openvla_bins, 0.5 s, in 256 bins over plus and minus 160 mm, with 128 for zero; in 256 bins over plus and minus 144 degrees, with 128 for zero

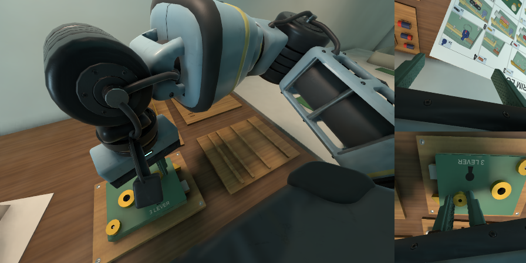R -85 89 273, 1 67 74, -75 49 -44, 21. L -376 16 14, -19 34 92, -89 34 -30, 110. Base. Head -27 48. Camera 338, 0 -67 -74

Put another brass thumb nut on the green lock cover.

128 131 130 128 128 128 0 128 128 128 128 128 128 255 128 128 128 128 128
